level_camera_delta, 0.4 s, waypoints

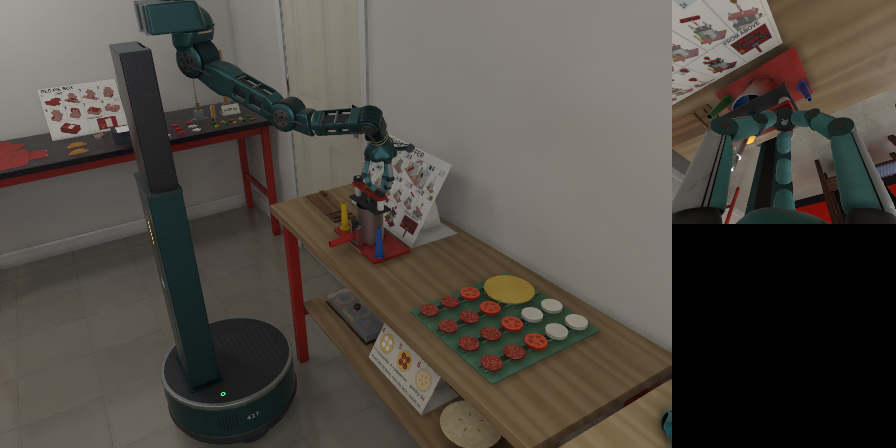R 107 672 1529, -1 100 0, -48 -1 -87, 23, tips 0 -20 152, 17 10 152, -17 10 153. Base. Camera 906, -2 46 89, 100 5 0

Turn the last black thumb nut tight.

R500507499500546500499t500501500i500500501m500501500 B500500500
